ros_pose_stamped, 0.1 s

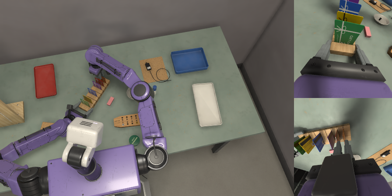R 632 -59 114, -1 0 -100, 77 -64 -1, 13. L 492 58 24, 67 -55 -50, -63 -77 0, 70. Base. Camera -140 -144 1438, 40 -10 -91, -20 -98 2
right_pose: {position: {x: 0.6323, y: -0.0593, z: 0.1145}, orientation: {x: -0.904, y: -0.427, z: 0.003, w: 0.002}}
right_gripper: {position: 0.0130}
left_pose: {position: {x: 0.4918, y: 0.0575, z: 0.0236}, orientation: {x: 0.817, y: -0.292, z: 0.469, w: 0.168}}
left_gripper: {position: 0.0698}
base: {forward: 0.0000, left: 0.0000, turn_left: 0.000}

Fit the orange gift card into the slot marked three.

right_pose: {position: {x: 0.6368, y: -0.0623, z: 0.0913}, orientation: {x: -0.904, y: -0.427, z: 0.000, w: -0.001}}
left_pose: {position: {x: 0.4921, y: 0.0574, z: 0.0236}, orientation: {x: 0.816, y: -0.292, z: 0.470, w: 0.169}}
left_gripper: {position: 0.0580}
base: {forward: 0.0001, left: 0.0000, turn_left: 0.000}
